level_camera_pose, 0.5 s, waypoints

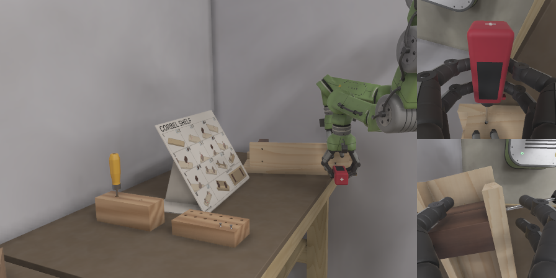R 491 328 1484, 16 99 -4, -42 3 -91, 88, tips 18 -52 147, 18 52 146, -18 52 147, -18 -68 143. L 442 367 1308, 6 98 18, -97 2 22, 34, tips 19 28 142, 18 -22 141, -18 -22 139, -18 28 144. Base. Camera 420, -1 17 98, 100 4 0
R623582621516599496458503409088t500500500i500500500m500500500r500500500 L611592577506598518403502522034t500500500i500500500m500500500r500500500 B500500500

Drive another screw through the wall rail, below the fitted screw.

R622584618516598493459500409089r500556498 L611590581505598520403500523019t499447465i500559448m500558455r500434440
